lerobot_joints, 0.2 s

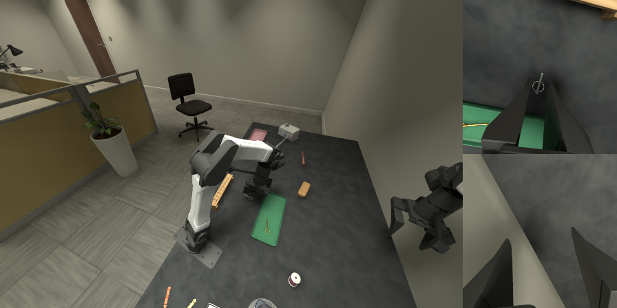R joints 0 26 71 84 88 -1, 399 -296 127, -2 3 -100, -1 100 3, 75. L joints 21 14 104 67 96 -58, 346 248 61, -4 13 -99, 98 19 -2, 22. Camera -88 46 657, 65 42 -63, 54 -84 0
{"right_j1.pos": -0.2, "right_j2.pos": 26.1, "right_j3.pos": 71.2, "right_j4.pos": 83.6, "right_j5.pos": 88.1, "right_j6.pos": -0.7, "right_grip.pos": 100, "left_j1.pos": 21.2, "left_j2.pos": 14.4, "left_j3.pos": 103.9, "left_j4.pos": 66.6, "left_j5.pos": 96.1, "left_j6.pos": -57.6, "left_grip.pos": 29}

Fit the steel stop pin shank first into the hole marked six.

{"right_j1.pos": -0.2, "right_j2.pos": 26.1, "right_j3.pos": 71.2, "right_j4.pos": 83.6, "right_j5.pos": 88.1, "right_j6.pos": -0.7, "right_grip.pos": 100, "left_j1.pos": 22.2, "left_j2.pos": 15.2, "left_j3.pos": 104.1, "left_j4.pos": 65.9, "left_j5.pos": 96.5, "left_j6.pos": -57.3, "left_grip.pos": 29}
